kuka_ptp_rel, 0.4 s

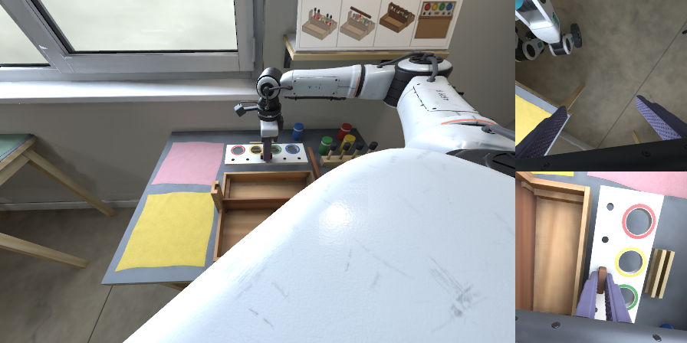R joints 86 68 -94 101 -93 82 -17, 443 -380 100, 0 0 -100, 76 -65 0, 13. L joints -9 110 21 121 112 -89 36, 341 371 262, 0 0 -100, 0 100 0, 128. Torso joints 347. Base. Head -42 50. Camera 127 -52 551, 48 -43 -77, -67 -74 0

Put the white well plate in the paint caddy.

R: PTP_REL {A1 -0.60, A2 2.73, A3 0.21, A4 10.02, A5 -1.40, A6 0.26, A7 7.37}
R: GRIP(0.8)
